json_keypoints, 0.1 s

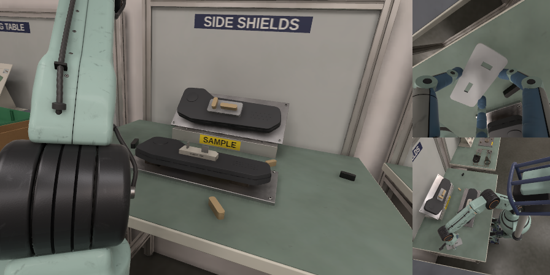R 414 384 76, -1 0 -100, 54 -84 -1, 70, tips 0 -46 147, 35 22 146, -35 22 146. Base. Camera -206 -209 317, 90 29 -32, 33 -94 8
{"arm": {"points": [414.9, 384.0, 196.1, 389.3, 422.1, 76.4, 438.1, 346.7, 75.7], "thumb": [0.0, -45.9, 146.6], "index": [35.2, 21.9, 146.0], "middle": [-34.9, 21.9, 146.2]}, "base": [0.0, 0.0, 0.000]}

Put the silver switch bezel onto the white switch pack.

{"arm": {"points": [414.9, 383.0, 197.1, 393.1, 414.7, 77.4, 434.4, 352.1, 76.8], "thumb": [0.0, -39.3, 145.9], "index": [32.1, 18.3, 145.2], "middle": [-31.8, 18.3, 145.4]}}
